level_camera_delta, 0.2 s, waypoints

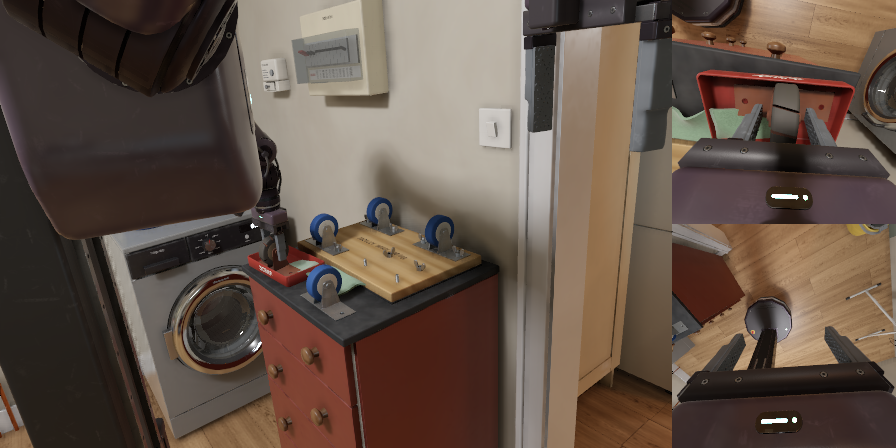R 196 73 391, 0 100 0, 23 0 -97, 110. L -213 462 1161, 0 100 0, -61 0 79, 58. Base. Camera 513, -4 33 94, 99 11 0

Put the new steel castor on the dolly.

R500500500 L500500500500500500500 B500500500
